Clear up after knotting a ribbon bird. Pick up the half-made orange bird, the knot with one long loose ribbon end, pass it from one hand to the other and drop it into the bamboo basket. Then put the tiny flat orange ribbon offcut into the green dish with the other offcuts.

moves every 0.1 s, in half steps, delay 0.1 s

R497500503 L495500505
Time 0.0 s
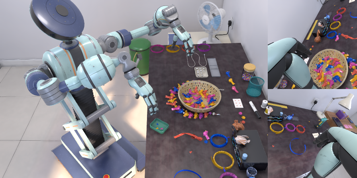C541 R500699447500600500566500425096t515488623i521606624m504606625r487607622e404669446 L552707556500600500433499575096t515512623i521394624m504394625r487393622e515710636

R502510506500496500500 Lt500497501i500503501m500504500r500504500
R507526510499488498500 Lt500493501i500507501m500507500r500507500
R514544513499480496500 Lt500490501i500510501m500510500r500510500
R519558515498474494500 Lt500489500i500510500m500511500r500510500
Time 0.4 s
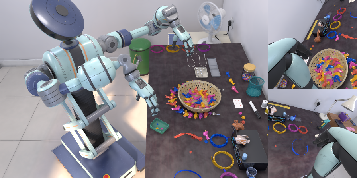C541 R502703449501600500570499429096t515488623i521606624m504606625r487607622e404671445 L552706555500600501433499575093t515507624i521400626m504399625r488399622e515709636

R522570519496468495500 Lt500490500i500510500m500511500r500511500
R523572523496466493500 Lt500489500i500510500m500511500r500511500
R525574522498466492500 Lt500489500i500511500m500511500r500511500
R525576522498466494500 Lt500488500i500511500m500511500r500511500
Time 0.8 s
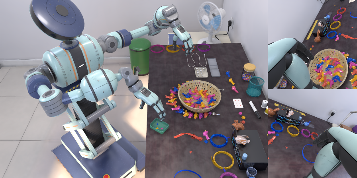C541 R508721453506600498587494451096t515488623i521606624m504606625r487607622e404683440 L552706555500600501433499575062t515492624i521415626m504415625r488414622e515710636

R524574520498466494500 Lt500489500i500511500m500511500r500511500
R525576522498466492500 Lt500496500i500502500m500501500r500506500
R524576520498466492500 Lt501487498i500507499m500504499r500504500
R525578522498466494500 Lt500501500i500503500m500502500
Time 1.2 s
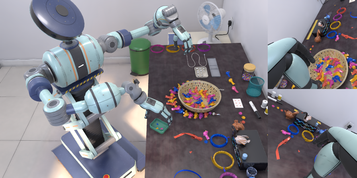C541 R514738457511599499596489475096t515488623i521606624m504606625r487607622e405695439 L552706555500600501433499575044t515482624i521423625m504422625r488424622e515710636

R525582522498466494500 Lt500499500i500503500m500504500r500502500
R525586522498466492500 Lt500494500i500504500
R522588519498470492500 Lt501482497i500509498m500504499
R517586516498476494500 Lt500499500i500501500m500501500
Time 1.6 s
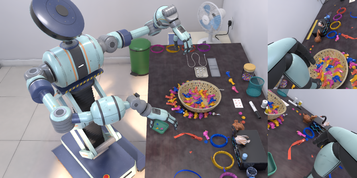C541 R520754461515599500599485497096t515488623i521606624m504606625r487607622e407704439 L552706555500600501433499575035t516477624i521428625m504426625r488425622e515710636

R510576512499484496500 Lt499507501i500496501
R505564509499490498500 Lm500498501
R500552506 Li500497500
R497536503 Lt500502500
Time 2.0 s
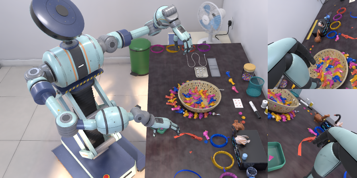C541 R522772463517598502598483509096t515488623i521606624m504606625r487607622e409716442 L552706555500600501433499575038t515479624i521427626m504426625r488426622e515710636

R497520503
hold
hold
hold
